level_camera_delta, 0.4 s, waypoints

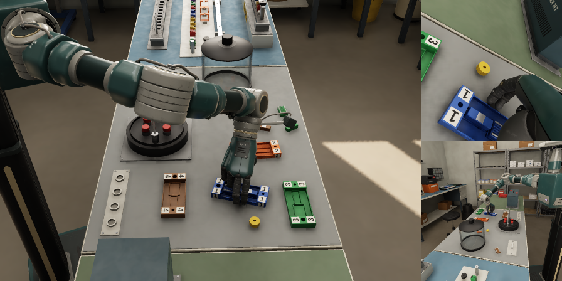R 80 811 768, 0 100 0, -26 0 -97, 60, tips 15 10 124, 23 84 125, 6 85 125, -10 40 66, -21 39 60. Base. Camera 832, 0 65 76, 100 0 0

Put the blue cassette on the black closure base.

R500508500500500500481t501505500i501496500m500496500r500500500l500500500 B500500500
